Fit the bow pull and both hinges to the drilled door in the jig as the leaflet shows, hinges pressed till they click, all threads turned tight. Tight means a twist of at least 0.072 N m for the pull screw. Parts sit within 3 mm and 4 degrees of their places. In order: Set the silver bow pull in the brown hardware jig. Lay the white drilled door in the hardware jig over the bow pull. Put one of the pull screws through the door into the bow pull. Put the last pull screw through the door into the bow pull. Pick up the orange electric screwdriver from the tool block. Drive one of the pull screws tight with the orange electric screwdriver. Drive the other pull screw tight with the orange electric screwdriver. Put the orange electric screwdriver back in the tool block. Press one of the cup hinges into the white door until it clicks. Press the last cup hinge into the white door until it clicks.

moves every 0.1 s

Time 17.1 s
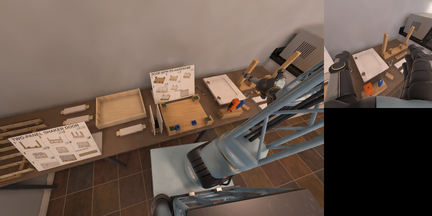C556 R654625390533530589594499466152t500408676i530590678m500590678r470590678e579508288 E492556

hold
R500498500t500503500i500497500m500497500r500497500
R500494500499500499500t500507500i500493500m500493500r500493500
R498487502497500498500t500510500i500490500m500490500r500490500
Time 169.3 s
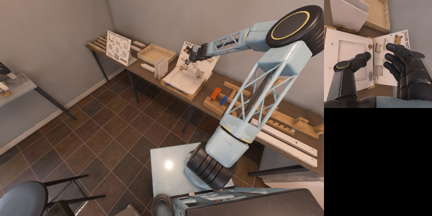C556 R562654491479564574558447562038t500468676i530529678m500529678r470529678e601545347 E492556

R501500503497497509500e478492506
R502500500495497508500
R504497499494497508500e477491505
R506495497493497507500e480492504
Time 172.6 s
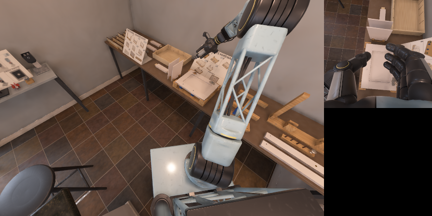C556 R576640476457582539567500574038t500468676i530529678m500529678r470529678e575534348 E492556

R499500501 B537502564
B540503569
B543503573
B545503576
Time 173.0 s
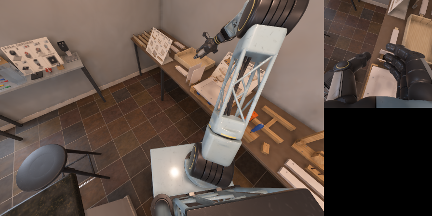C556 R576640477458582539567500574038t500468676i530529678m500529678r470529678e575534347 E492556

B547503577
R499500500 B548503580
B548504581
B547504582
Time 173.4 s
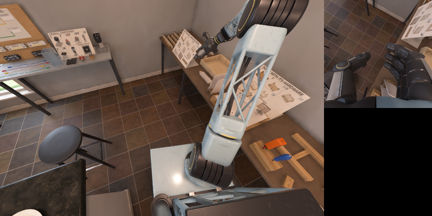C556 R576640477457582539567500574038t500468676i530529678m500529678r470529678e576534347 E492556

B546504579
B545503575
B543503571
B541503568
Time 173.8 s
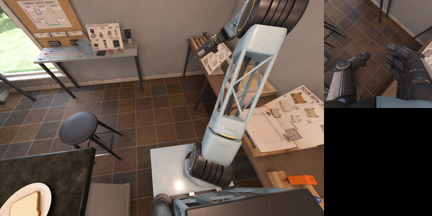C556 R576640477458582538567500574038t500468676i530529678m500529678r470529678e575534347 E492556

B538503564
B534502557
R501500499 B529502549
B525502542
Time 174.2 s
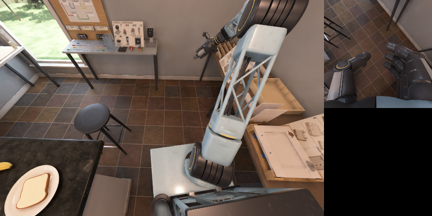C556 R576640477458582539567500574038t500468676i530529678m500529678r470529678e574534349 E492556

R501499499 B521501535
B516501526
R503499499 B510501518
R503499498 B505501510
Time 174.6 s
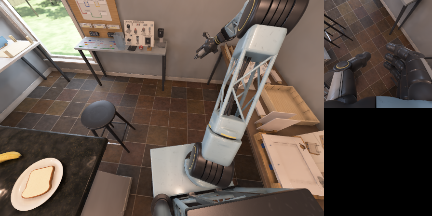C556 R577640476458582539567500574038t500468676i530529678m500529678r470529678e573534350 E492556

B504501502
B507501496
B514501490
B521500483
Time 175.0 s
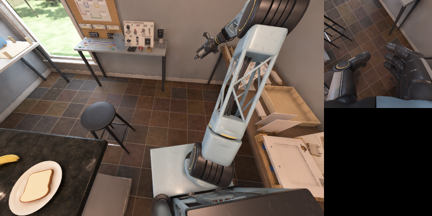C556 R577640476458582539567500574038t500468676i530529678m500529678r470529678e573534349 E492556

B528500476
R502501501 B535500470
R501500501 B542499466
B548498460
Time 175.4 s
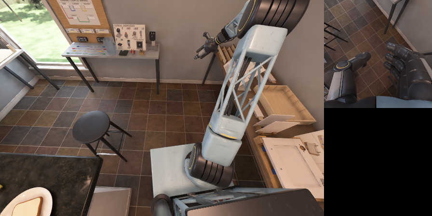C556 R577640477458582539567500574038t500468676i530529678m500529678r470529678e573534350 E492556

B553498456
R501500500500501500500 B558497454
B562497451
B567497449
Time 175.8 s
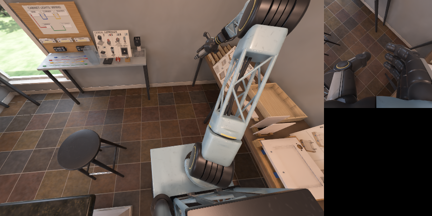C556 R578640476458582539568500573038t500468676i530529678m500529678r470529678e572534347 E492556

R501500500 B570496447
B573496445
B574496445
B576495445
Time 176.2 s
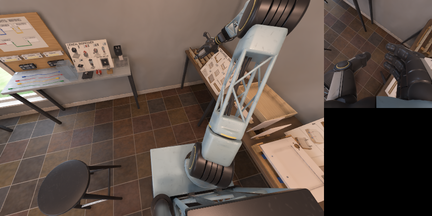C556 R578640476458582539568500573038t500468676i530529678m500529678r470529678e572534347 E492556

B577495444
B577495446
B575496447
B574496448
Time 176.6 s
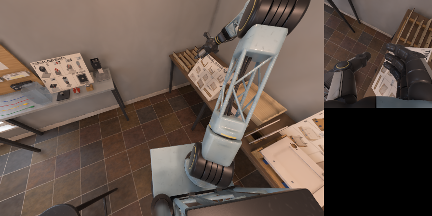C556 R578640476458582539568500573038t500468676i530529678m500529678r470529678e572534347 E492556

B572496449
B570496450
B566496453
B562497457
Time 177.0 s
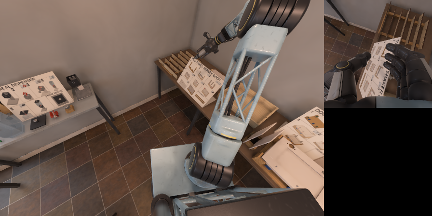C556 R578640476458582539568500573038t500468676i530529678m500529678r470529678e572534347 E492556

R500500499 B557497461
B552497464
B547498467
R500499499 B541498473
